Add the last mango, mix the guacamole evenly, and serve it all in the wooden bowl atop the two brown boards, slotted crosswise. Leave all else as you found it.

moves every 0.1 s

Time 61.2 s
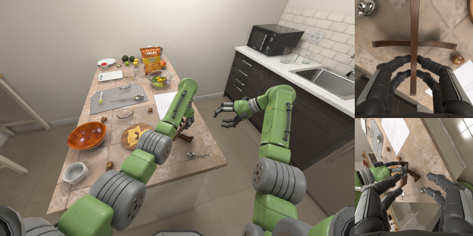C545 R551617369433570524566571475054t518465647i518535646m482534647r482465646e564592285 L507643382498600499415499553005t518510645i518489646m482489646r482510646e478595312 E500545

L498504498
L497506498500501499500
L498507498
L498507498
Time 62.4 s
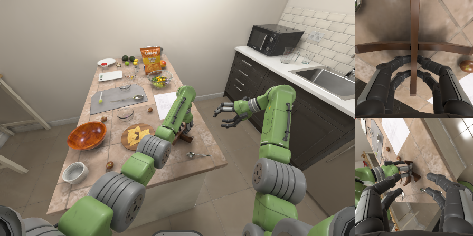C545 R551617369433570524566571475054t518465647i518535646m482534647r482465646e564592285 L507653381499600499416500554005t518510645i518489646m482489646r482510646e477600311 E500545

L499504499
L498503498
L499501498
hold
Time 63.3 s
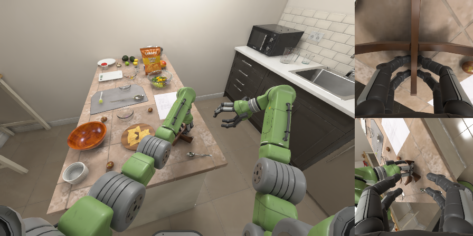C545 R551617369433570524566571475054t518465647i518535646m482534647r482465646e564593285 L507654382499600500416500554009t518512646i518488647m482488647r482513647e477600311 E500545

Lt500501500i500498500m500498500r500501500
Lt500501499i500498499m500498499r500501499
Lt500505499i500494499m500494499r500505499
Lt500513500i500489500m500488500r500512500
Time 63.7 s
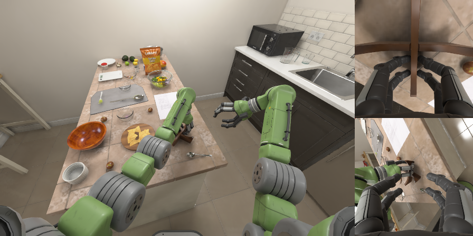C545 R551617369433570524566571475054t518465647i518535646m482534647r482465646e564592285 L507655381499600499416500554016t518516645i518484646m482484646r482516646e477600311 E500545

Lt500511501
Lt500506501m500493501
Lr500503500
hold
Li500499500
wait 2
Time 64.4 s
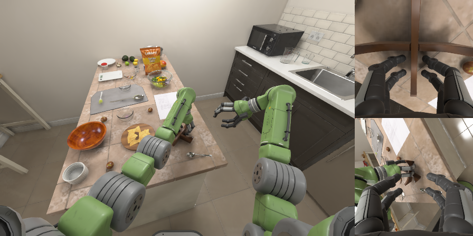C545 R551617369433570524566571475054t518465647i518535646m482534647r482465646e564593285 L507655381499600499416500554034t518525646i518475646m482475647r482525646e477600311 E500545

hold
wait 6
L498491498t500502500i500498500m500498500r500502500
L498482498
L496472498500499499500t500502500
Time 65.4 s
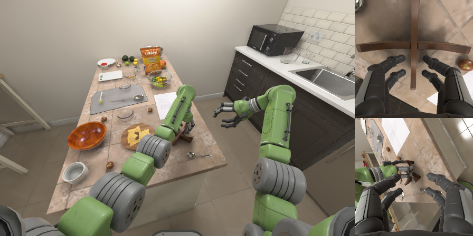C545 R551617369433570524566571475054t518465647i518535646m482534647r482465646e564593285 L507650381500600499416500554037t518526647i518473646m482474647r482527646e477599311 E500545

L491466496501498499500
L476467492503493498500
L461473488504489497500
L451479486505486495500
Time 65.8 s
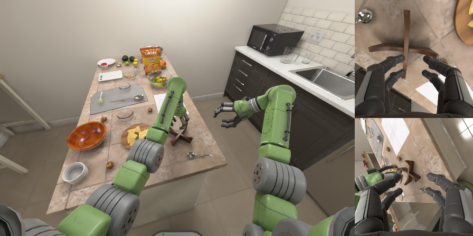C545 R551617369433570524566571475054t518465647i518535646m482534647r482465646e564592285 L495637378503600505410501544038t518527647i518473646m482473647r482527646e471600307 E500545

L447482486505485494500
L447485485505484494500
L447486485505484494500
L447488485505484494500
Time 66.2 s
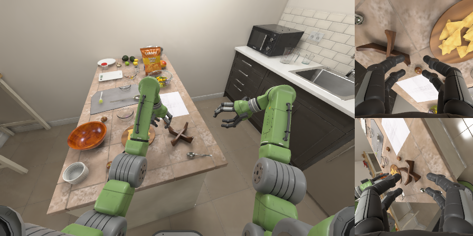C545 R551617369433570524566571475054t518465647i518535646m482534647r482465646e565592285 L473631373511598516403507522038t518527647i518473646m482473647r482527646e458606297 E500545

L446490485505484493500
L446491485504484492500
L445492484504485492500
L445493484504485492500
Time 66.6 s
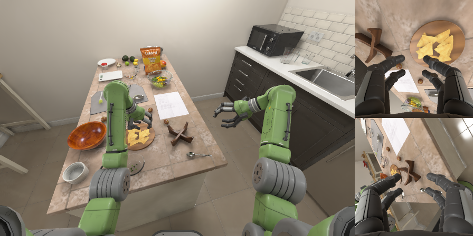C545 R551617370433570524566571475054t518465647i518535646m482534647r482465646e565592285 L450627367517595526402518500038t518527647i518473646m482473647r482527646e446609287 E500545

L446493485504485492500
L447494485503485491500
L447496484503486491500
L447497484503486490500
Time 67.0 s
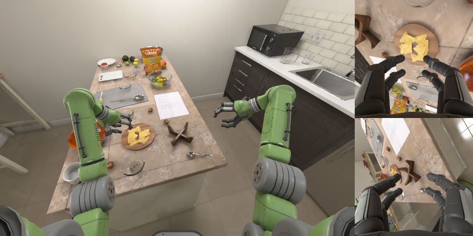C545 R551617370433570524566571475054t518465647i518535646m482534647r482465646e565593285 L427624361523590536407532480038t518527647i518473646m482473647r482527646e436611279 E500545

L447497484503486490500
L447498484503486490500
L447500483503486489500
L447502483502486489500
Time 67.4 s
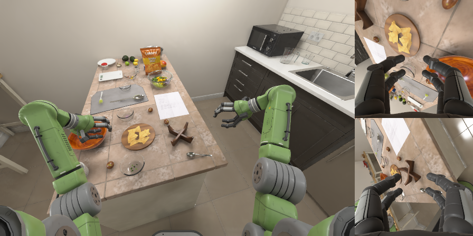C545 R551617370433570524566571475054t518465647i518535646m482534647r482465646e565593285 L405624354530584545420548464038t518527647i518473646m482473647r482527646e427611273 E500545

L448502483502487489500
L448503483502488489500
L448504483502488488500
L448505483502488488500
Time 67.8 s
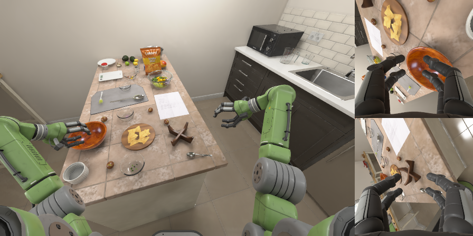C545 R551617370433571524566571475054t518465647i518535646m482534647r482465646e565593285 L382626348536577553438562452038t518527647i518473646m482473647r482527646e416609270 E500545

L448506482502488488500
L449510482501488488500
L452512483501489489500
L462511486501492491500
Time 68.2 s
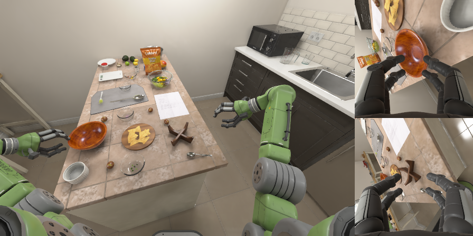C545 R552617370433571524566571475054t518465647i518535646m482534647r482465646e565593285 L360630341540569561459573445038t518527647i518473646m482473647r482527646e403606267 E500545

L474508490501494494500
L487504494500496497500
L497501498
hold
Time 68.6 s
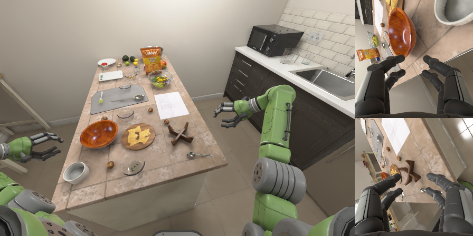C545 R552617370433571524566571475054t518465647i518535646m482534647r482465646e565593285 L355632339540566563465575444038t518527647i518473646m482473647r482527646e398604266 E500545

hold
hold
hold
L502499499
